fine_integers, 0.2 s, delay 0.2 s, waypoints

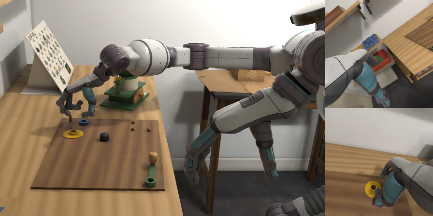R 947 -133 69, 7 31 -95, 97 -26 -1, 24, tips 24 27 133, 25 89 135, 8 54 93. L 546 602 289, 0 0 -100, -100 0 0, 119, tips 21 13 152, 30 -130 154, 6 -130 154. Base. Camera 715 1248 665, -5 -93 -37, -100 4 5
94658,-13267,6941,-23064,-17726,-3683,2428,2408,2703,13332,2497,8898,13465,778,5443,9283,54611,60206,28945,-22213,22209,22,11900,2138,1350,15194,2988,-12957,15360,575,-13009,15448,0,0,0

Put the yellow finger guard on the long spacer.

95492,-11489,4074,-22980,-17708,-4002,2456,2411,2719,13349,2475,8929,13442,879,5442,9280,54618,60209,28948,-22209,22208,-2,11900,2138,1350,15194,2988,-12957,15361,575,-13009,15449,-12,-3,1
